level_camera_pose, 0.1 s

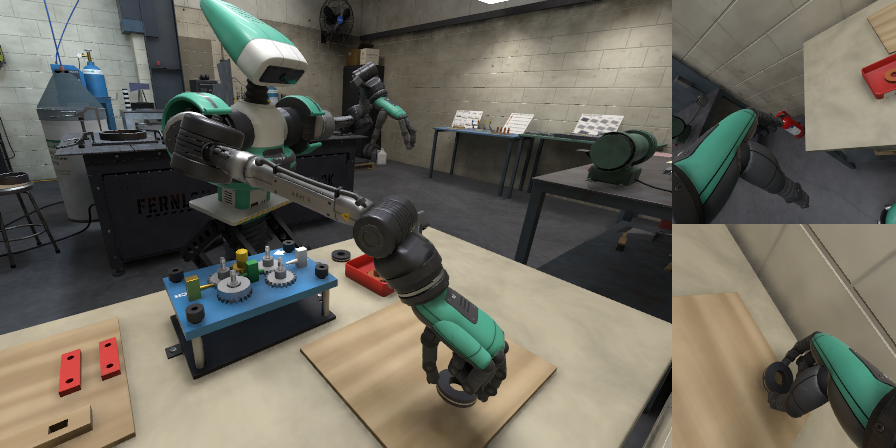R 161 324 306, 0 100 0, 91 0 -41, 27, tips 15 18 124, 15 75 125, 6 45 62, -10 43 56, -22 42 51. L 172 131 1026, 1 100 0, -87 1 49, 96, tips 15 12 123, 21 -106 124, 4 -106 125, -13 -107 122, -28 -104 102. Base. Camera 383, 1 36 93, 100 -3 0
R540581326500600500591500459027t500500500i500500500m500500500r500500500l500500500 L543533506501600500413501549096t500500500i500500500m500500500r500500500l500500500 B500500500

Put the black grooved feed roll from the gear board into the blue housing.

R539579327500600500592500460012t502518496i502483497l501499500 L543533507
